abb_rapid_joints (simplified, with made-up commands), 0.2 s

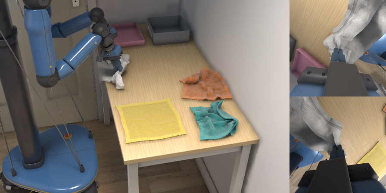R joints -30 -9 127 -10 -100 -34, 399 -76 86, 34 0 -94, 82 -50 30, 4. L joints -24 -11 129 -8 -99 -47, 401 109 86, 34 0 -94, -87 -38 -32, 3. Torso joints 659. Base. Camera 200 -1659 1093, 16 79 -60, 98 -21 0
T_ROB_R: MoveAbsJ [-29.7,-8.7,126.9,-9.8,-100.3,-33.8], v10, fine, tool0;
T_ROB_R: g_MoveTo 4.2;
T_ROB_L: MoveAbsJ [-23.5,-10.8,128.7,-7.9,-99.3,-46.8], v10, fine, tool0;
T_ROB_L: g_MoveTo 3.5;
Set_torso [658.9];
Set_base [0.0,0.0,0.0];

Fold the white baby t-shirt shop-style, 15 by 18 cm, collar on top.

T_ROB_R: MoveAbsJ [-31.4,-11.0,128.5,-11.0,-99.0,-33.0], v80, fine, tool0;
T_ROB_R: g_MoveTo 5.5;
T_ROB_L: MoveAbsJ [-25.2,-13.9,130.9,-8.9,-97.2,-44.7], v80, fine, tool0;
T_ROB_L: g_MoveTo 5.0;
Set_base [-0.1,0.0,0.0];
